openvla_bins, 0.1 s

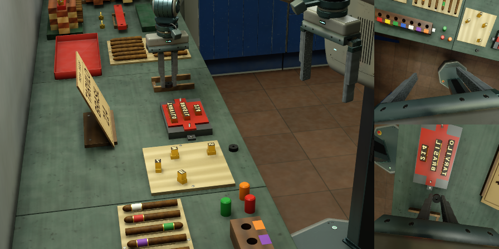R -60 -136 2023, 1 88 48, -97 12 -20, 26. L 310 -88 1392, 3 88 48, -51 -40 76, 128. Base. Camera 921, -3 -88 -48

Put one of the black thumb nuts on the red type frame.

133 132 125 128 128 128 0 128 128 128 128 128 128 255 128 128 128
